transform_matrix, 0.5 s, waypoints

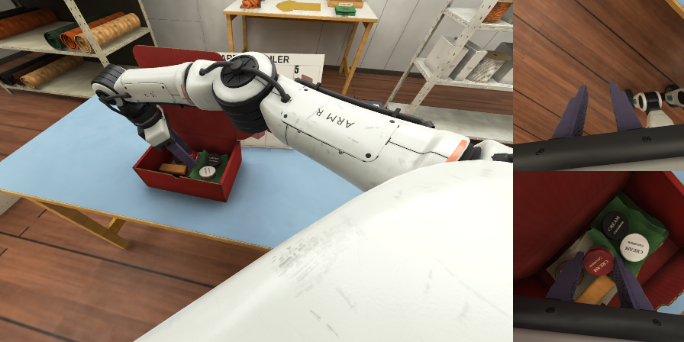R 586 -70 58, -3 -30 -95, -99 11 0, 49. L 439 420 167, 0 0 -100, 3 -100 0, 35. Base. Head -32 52. Camera 134 -40 492, 53 -33 -78, -52 -85 0
right matrix: -0.102 -0.994 -0.033 0.586 -0.947 0.107 -0.303 -0.070 0.305 0.000 -0.952 0.058; gripper: 0.049
left matrix: 0.999 0.032 0.003 0.439 0.032 -0.999 -0.002 0.420 0.002 0.002 -1.000 0.167; gripper: 0.035
base: 0.000 0.000 0.000
head: -0.552 0.899

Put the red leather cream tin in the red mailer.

right matrix: -0.291 -0.957 0.004 0.566 -0.942 0.286 -0.178 -0.068 0.169 -0.055 -0.984 0.076; gripper: 0.039
left matrix: 0.999 0.033 0.005 0.439 0.033 -0.999 -0.003 0.420 0.005 0.003 -1.000 0.167
head: -0.550 0.899
